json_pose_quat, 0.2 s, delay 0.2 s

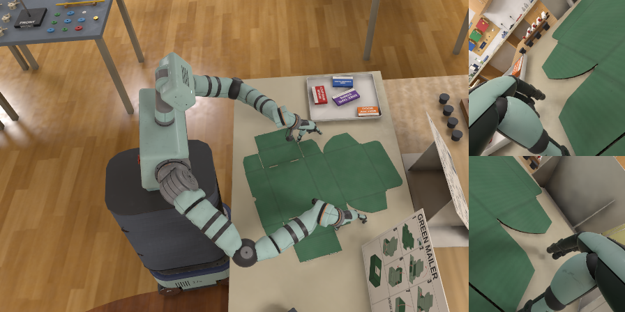R 661 -342 15, 12 1 -99, 99 10 12, 81, tips 12 -9 104, 18 89 104, 3 90 105. L 619 82 14, 12 2 -99, -99 -12 -12, 61, tips 9 12 103, 13 -88 104, 5 -36 62. Base. Camera 299 -1062 1519, 0 59 -80, 98 -14 -11
{"right": {"position": [0.661, -0.342, 0.015], "rotation": [0.039, 0.669, 0.741, 0.043], "gripper": 0.081, "thumb": [0.012, -0.009, 0.104], "index": [0.018, 0.089, 0.104], "middle": [0.003, 0.090, 0.105]}, "left": {"position": [0.619, 0.082, 0.014], "rotation": [0.047, -0.747, 0.662, -0.038], "gripper": 0.061, "thumb": [0.009, 0.012, 0.103], "index": [0.013, -0.088, 0.104], "middle": [0.005, -0.036, 0.062]}, "base": [0.000, 0.000, 0.000]}

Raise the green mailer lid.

{"right": {"position": [0.605, -0.359, 0.011], "rotation": [0.042, 0.724, 0.688, 0.039], "thumb": [0.016, -0.014, 0.102]}, "left": {"position": [0.629, 0.069, 0.014], "rotation": [0.044, -0.695, 0.716, -0.045], "gripper": 0.060, "thumb": [0.016, 0.011, 0.104], "index": [0.013, -0.089, 0.104], "middle": [0.005, -0.037, 0.063]}}
